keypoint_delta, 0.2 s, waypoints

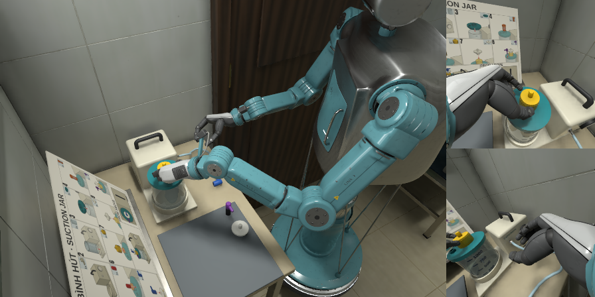R -67 767 815, -52 50 -69, -80 0 60, 30, tips 15 24 124, 21 70 125, 4 70 126. L -169 731 641, -34 69 64, 87 -2 49, 31, tips 15 -15 125, 15 -78 126, 6 -43 74. Base. Camera 1687, 1 70 71, 100 -1 0

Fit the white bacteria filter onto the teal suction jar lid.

R500500500504500497497500502t500500500i500500500m500500500 L535483488507519478527518495t500491500i500512500m500499500 B500500500
